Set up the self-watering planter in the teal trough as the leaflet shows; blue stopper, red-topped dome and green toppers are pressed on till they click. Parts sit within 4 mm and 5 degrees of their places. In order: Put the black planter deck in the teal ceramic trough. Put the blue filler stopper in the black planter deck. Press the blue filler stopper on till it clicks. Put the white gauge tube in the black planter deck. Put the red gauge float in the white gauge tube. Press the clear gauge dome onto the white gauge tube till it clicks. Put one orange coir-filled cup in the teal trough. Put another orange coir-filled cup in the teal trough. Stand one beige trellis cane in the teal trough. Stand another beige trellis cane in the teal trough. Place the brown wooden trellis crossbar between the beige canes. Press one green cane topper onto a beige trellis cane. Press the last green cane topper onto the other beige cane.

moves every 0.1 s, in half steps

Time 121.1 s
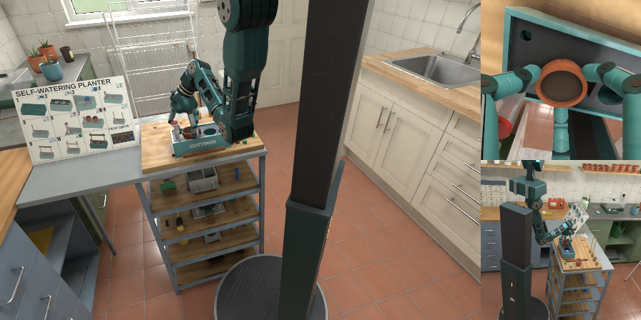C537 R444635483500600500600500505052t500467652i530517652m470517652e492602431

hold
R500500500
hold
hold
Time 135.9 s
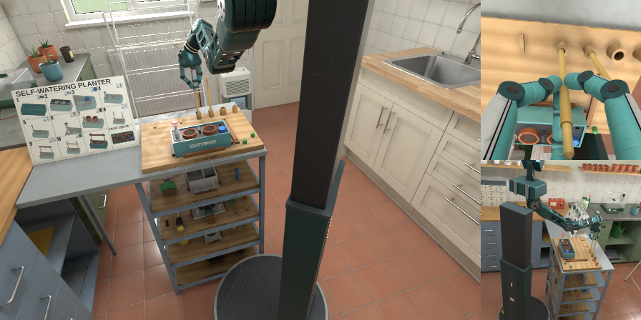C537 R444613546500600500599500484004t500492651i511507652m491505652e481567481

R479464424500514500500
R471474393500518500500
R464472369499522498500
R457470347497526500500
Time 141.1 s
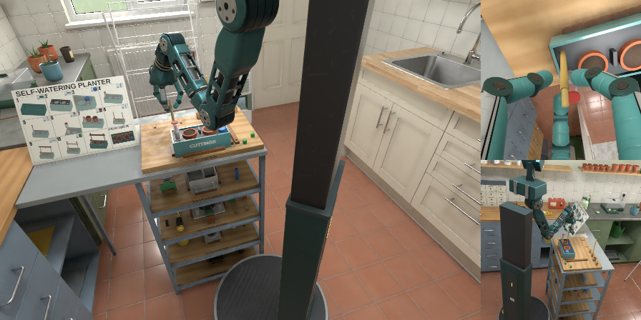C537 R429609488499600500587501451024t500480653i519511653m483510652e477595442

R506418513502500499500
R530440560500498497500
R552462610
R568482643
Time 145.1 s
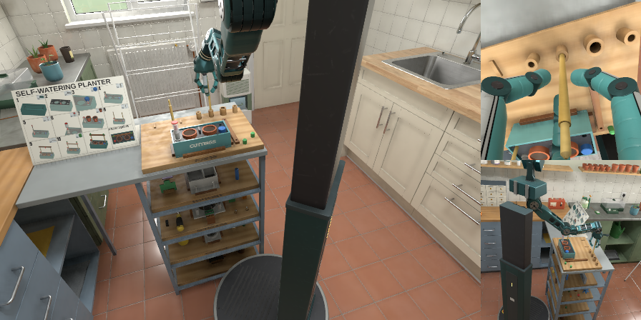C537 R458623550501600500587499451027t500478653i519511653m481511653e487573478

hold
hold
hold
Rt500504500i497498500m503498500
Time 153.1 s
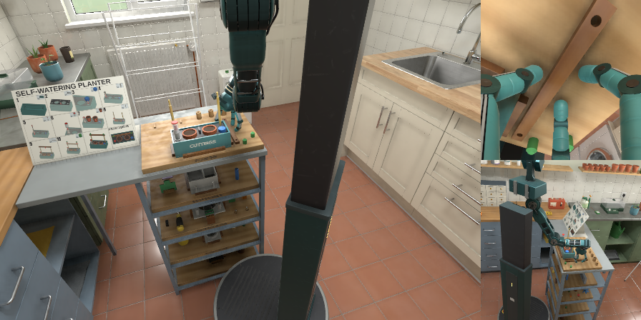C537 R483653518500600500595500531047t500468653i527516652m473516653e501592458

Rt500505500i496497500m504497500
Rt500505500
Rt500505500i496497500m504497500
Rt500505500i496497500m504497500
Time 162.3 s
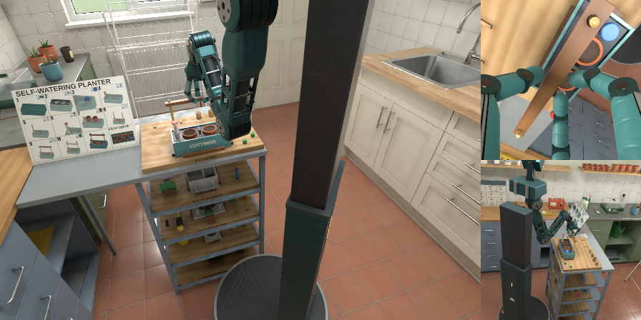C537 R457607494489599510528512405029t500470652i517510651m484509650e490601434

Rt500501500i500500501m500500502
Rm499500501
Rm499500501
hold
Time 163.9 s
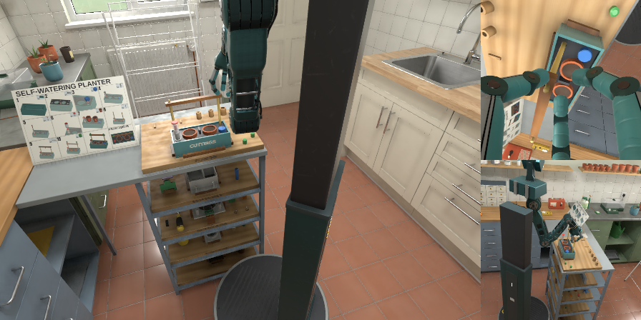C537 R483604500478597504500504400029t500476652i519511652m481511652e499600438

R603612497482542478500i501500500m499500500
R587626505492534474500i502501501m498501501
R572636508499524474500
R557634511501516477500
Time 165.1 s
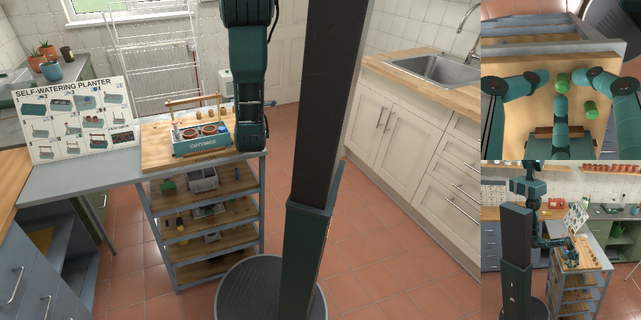C537 R507651501500600500472500404030t500477652i520512652m480512652e502604419

R500500500i499500500m501499500
Rt500504500i496498500m504498500
hold
Rt500504500i496498500m504497500
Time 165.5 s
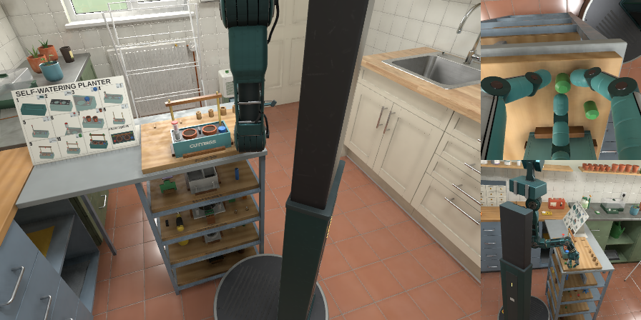C537 R507651501500600500472500404024t500479652i518510652m483510653e502604419

Rt500504500i496497500m504497500
Rt500504500i496498500m504497500
Rt500504500i496497500m505497500
Rt500504500i499500500m501500500
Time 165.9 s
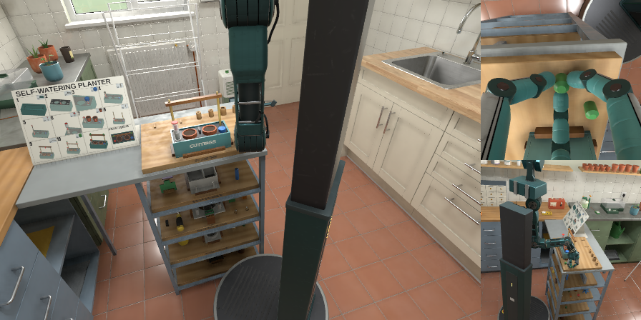C537 R507651501500600500472500404016t500484652i514508653m486508653e502604419

Rt500505500
Rt500504498i492495496m508495496
Rt500511494i482490490m518490490
Rt500517490i475486483m526485483
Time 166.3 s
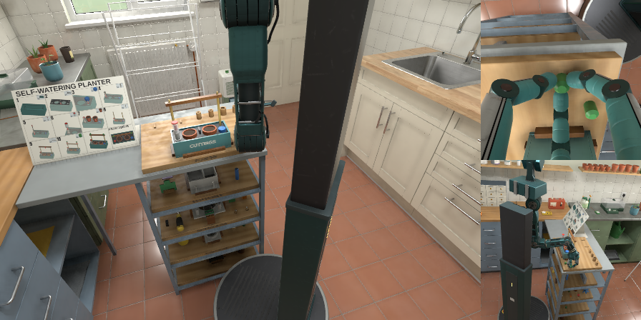C537 R507651501500600500472500404013t500486652i513508653m487507653e502604419

Rt500517490i475486483m525486483
R500474500
R496436501
R480386507500496500500m525486483
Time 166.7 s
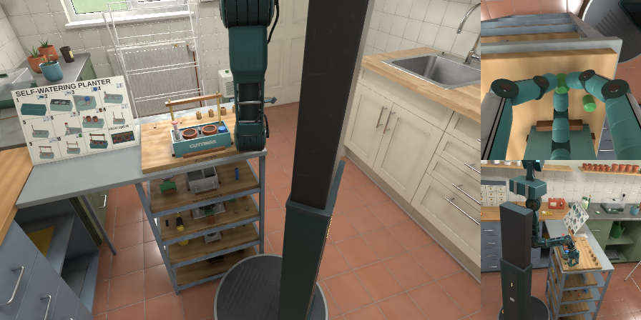C537 R507645501500600500472500404012t500487651i513508652m488507653e502604420

R456348514500494500500m525486483
R432330518501488502500
R414330521501482502500
R397354513504472502500
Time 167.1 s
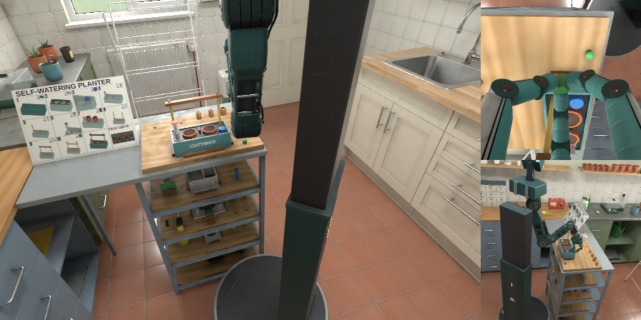C537 R495613504499600502479502402012t500487651i513508652m488507653e498601438

R383384504506462501500
R397430489504462499500
R423470478499470498500
R458494478497482500500
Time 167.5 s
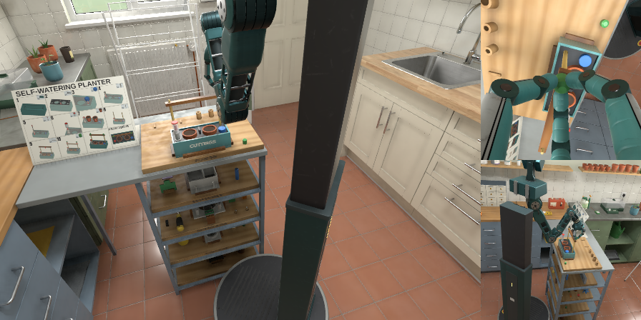C537 R475597503499600505503505400012t500487651i513508652m488507653e489595449

hold
hold
Ri475487483m525487482
Ri475487483m525487482
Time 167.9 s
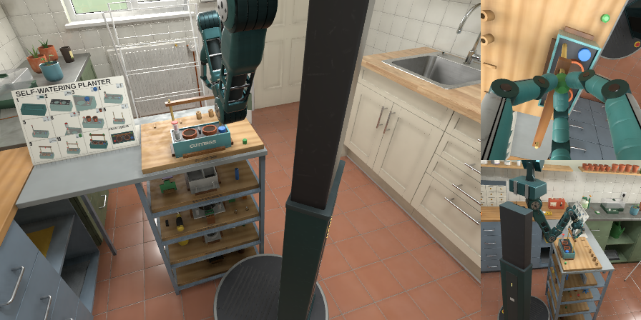C537 R473597502499600504506504400012t500487651i513508652m488507652e488595448

Ri475487483m525487482
Ri475487483m525487483
Ri475487483m525487483
Ri475487483m525487483
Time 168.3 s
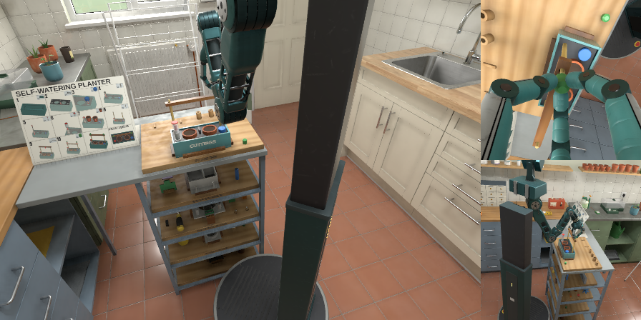C537 R473597502499600504506504400011t500487651i513508652m488507652e488595448

R501502502t500518489i472486480m528486480
R501508502i472486480m528486480
R503514500i471486480m529486479
R503516500i471486480m529486479
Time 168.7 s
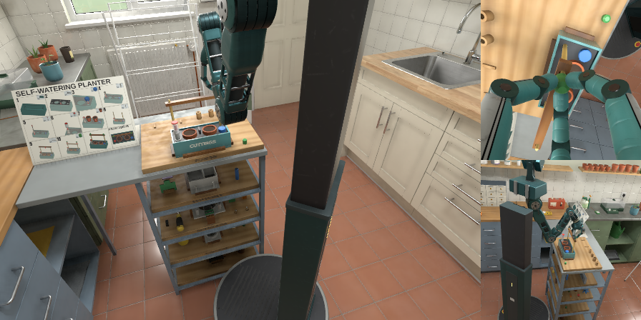C537 R473599502499600504506504400011t500487651i513507652m488507652e489596447

R500514500499500498500i471486480m529486479
R499514498493500497500i471486480m529486479
R499514498492500496500i471486480m529486479
R499514498i471486479m529486479
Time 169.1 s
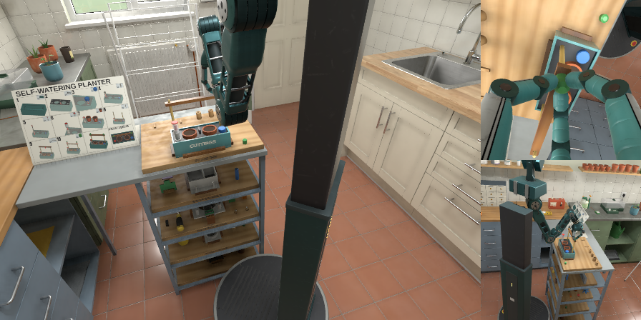C537 R473602502500600501506500400011t500487651i513507652m488507652e489596447

R499514498i471486480m529486480
R499518498i472486481m529486480
R500520500498500501500i472486481m529486480
R500524500i472486481m529486480
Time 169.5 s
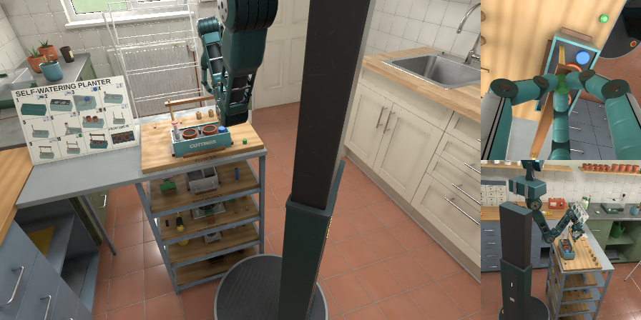C537 R473602501500600501506501400011t500487651i513507652m488507652e489597446

R500526500
R500526500
R500522500
R500516500
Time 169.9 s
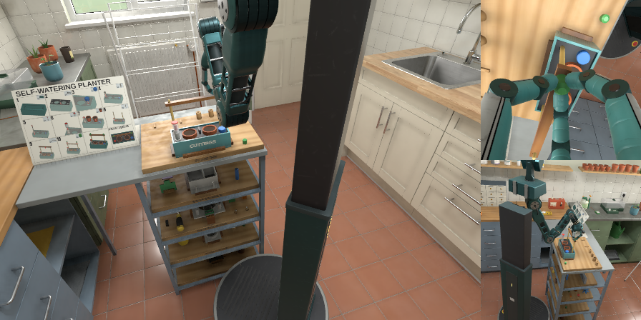C537 R473602501500600501506501400011t500487651i513507652m488507652e489597446

R498510501
R498504501
R498500501
hold
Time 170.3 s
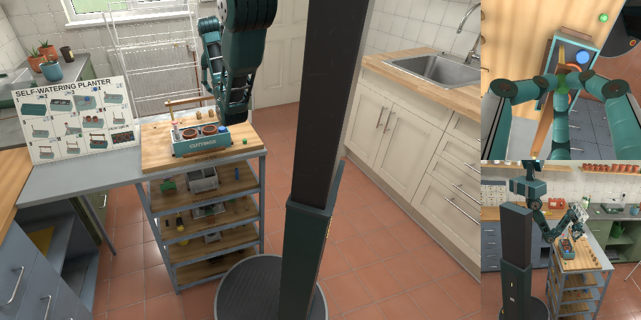C537 R473602502500600500506500400011t500487651i513507652m488507652e489596447

hold
hold
hold
R500502500
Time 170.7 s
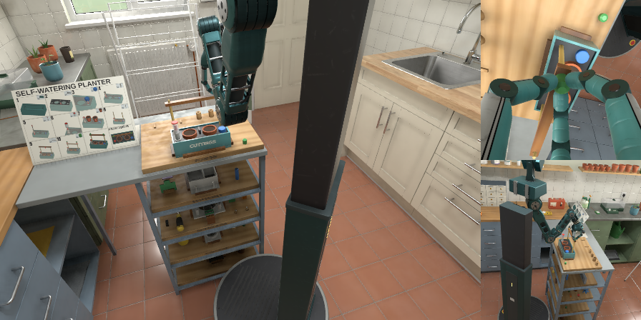C537 R473602501500600500506500400011t500487651i513507652m488507652e489596447

Rt500516491i476486484m524486483
Rt500507497i489494495m511494495
R500500500t500499500i500500501m500500501
Rt500499500i501500500m499500500
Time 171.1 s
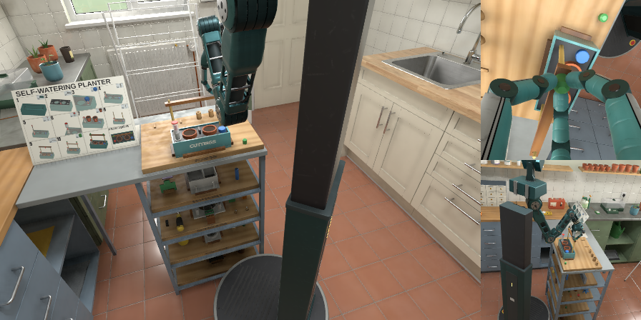C537 R473602501500600500506500400013t500486651i514508653m487507653e489596447

Rt500499499i501501499m499501499
Rt500498499i501501499m499501499
R500500500t500496499i504502499m496502499
R500482500506500501500t500493501i506503500m493504500
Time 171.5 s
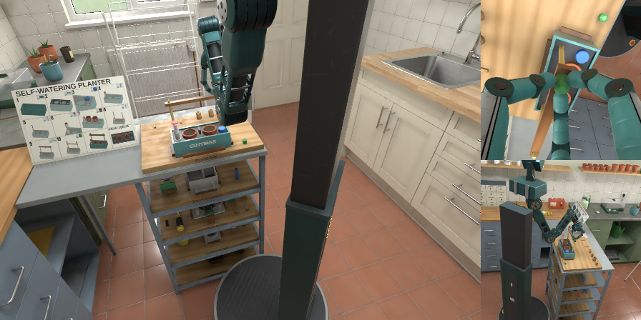C537 R473602502500600500506500400018t500483651i516509652m485509652e489596447

R503460500511502502500m494503500
R528454512517516503500i503501501
R563468524518536502500m499500500
R580498520512552504500t500499501
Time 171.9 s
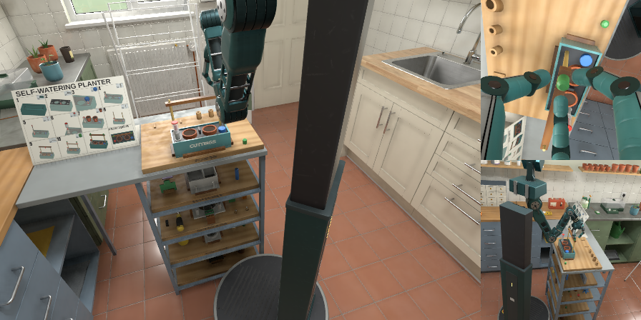C537 R479594504499599510494510401030t500478652i520512653m480512652e489595449

R575528499502558503500
R561554479495560503500
R551568469492560506500
R541580464491560504500
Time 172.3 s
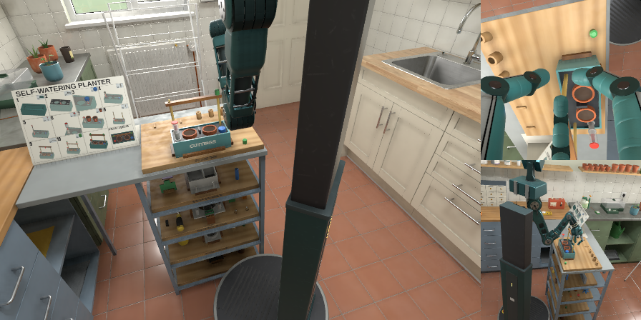C537 R492603502500600509454508411030t500477653i520512653m480512652e495599442

R537590462491560504500
R524604461491558501500
R515616462491558501500
R505620465493548500500
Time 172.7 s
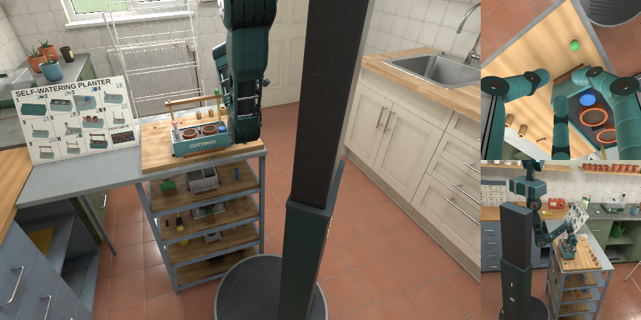C537 R498624494500600502422501438030t500477653i520512653m480512652e498603428

R501618467494536499500
R500604476499520498500
R499584488500508500500
R499560496500502500500
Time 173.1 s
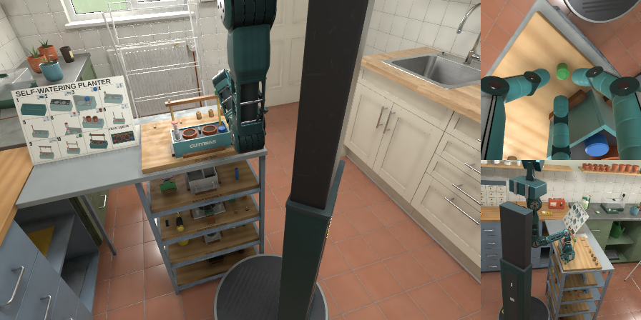C537 R498646489500600500412500452030t500477653i520512653m480512652e500604419

R500540500
R500522500
hold
hold
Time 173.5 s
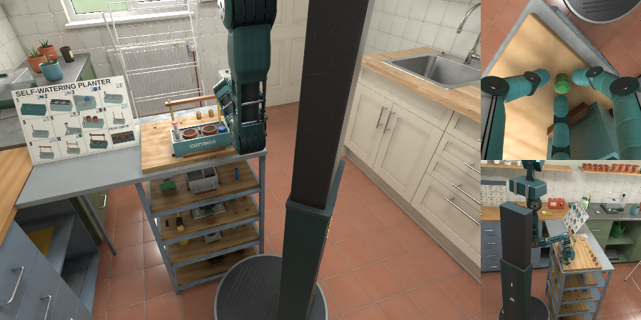C537 R498651489500600500412500452030t500477653i520512653m480512652e501604418

hold
hold
R500500500t500505500i495497500m504498500
hold
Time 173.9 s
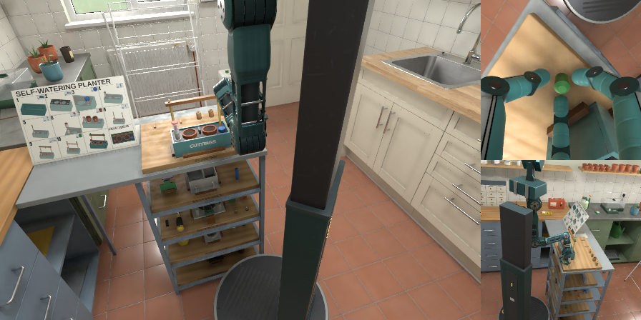C537 R498651489500600500412500452029t500478653i520511653m480511652e501604418

Rt500505500i495497500m504498500
Rt500505500i495497500m504498500
Rt500505500i495497500m504498500
Rt500505500i495497500m504498500
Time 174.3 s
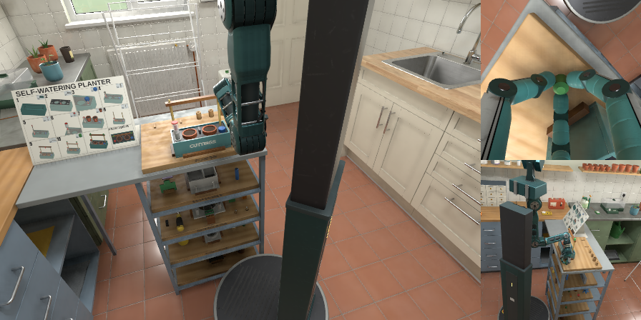C537 R498651489500600500412500452016t500484653i514508653m485509652e501604418

Rt500501500i498499499m501500500
Rt500507496i490494494m509495495
Rt500514492i481489488m518490489
Rt500520488i475486482m524486483
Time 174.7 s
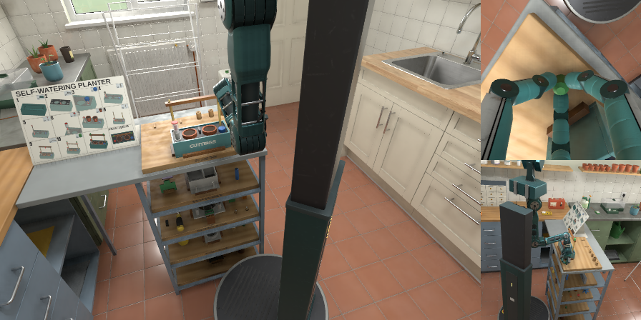C537 R498651489500600500412500452013t500486652i512507653m486508652e501604418

R497484502t500519489i476486483m523487484
R493452507502498499500t500518490m523487485
R471416508507492495500
R433392498510480490500
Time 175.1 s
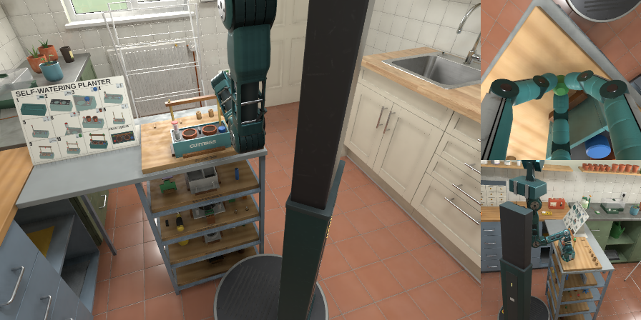C537 R496642490502600502413502450012t500487652i512507652m487508651e500604420

R398386486513464484500
R374396476516448481500
R367406471515436482500
R376412470509428484500
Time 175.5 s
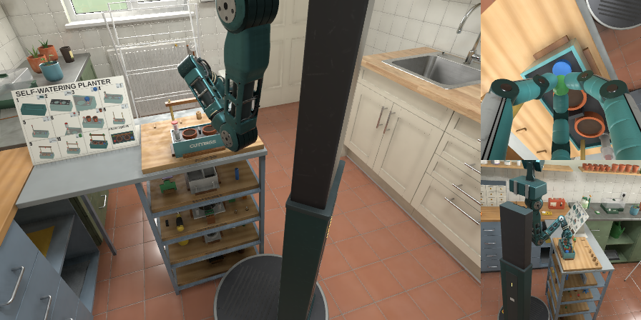C537 R473621486511598515435519426012t500487652i512507652m487508651e493603423

R394416474499424488500
R409422485493422493500
R417434500488422496500
R415444515484422499500
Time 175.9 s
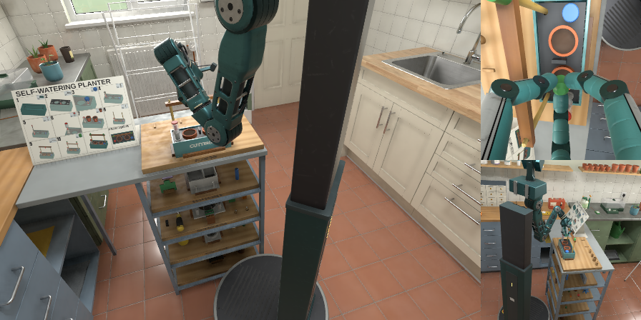C537 R453605483508598518483519403012t500487652i512507652m487508651e481600429

R408454525482424503500
R403464532481430504500
R411478530481442504500
R432490521481462504500
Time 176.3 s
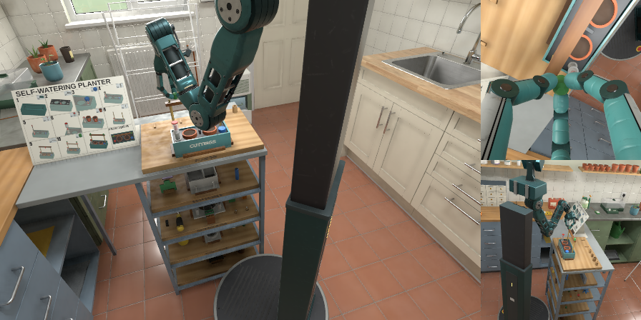C537 R434597488501600507531506405012t500487652i512507652m487508651e470593441

R459500511485480503500
R483502504492492503500
hold
hold
